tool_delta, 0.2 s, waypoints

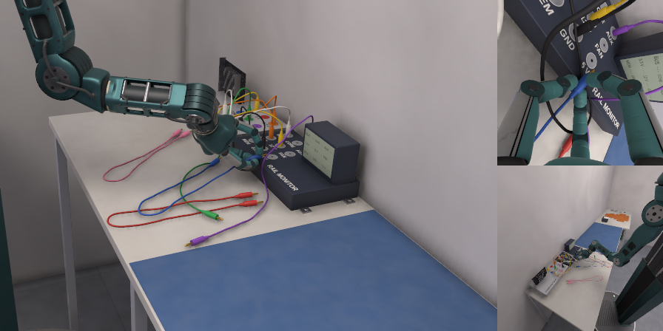R 48 628 1288, 71 62 34, 65 -39 -65, 12, tips 0 -12 152, 15 9 153, -11 6 152. Base. Camera 677, 3 45 89, 100 -6 0

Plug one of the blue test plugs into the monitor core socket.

R503502497500500500489t500511494i485491492m514492492 B500500500
